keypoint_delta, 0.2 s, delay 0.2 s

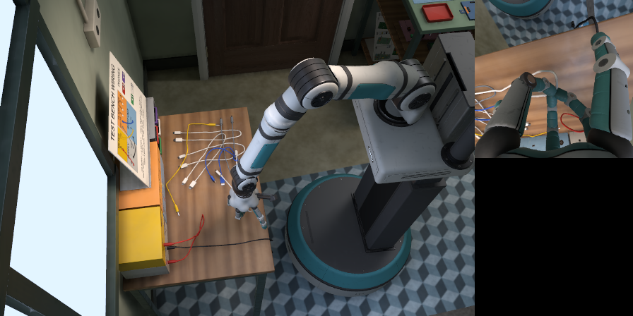R 16 1510 657, 1 100 0, -87 1 -49, 0, tips 0 -7 133, 89 -29 145, 5 4 134, -6 2 134, -100 -32 140. Base. Camera 2360, 0 87 50, 100 0 0

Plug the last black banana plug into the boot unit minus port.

R503501494501500503493500498t500514487i500500500m491489488r511490489l499500500 B500500500
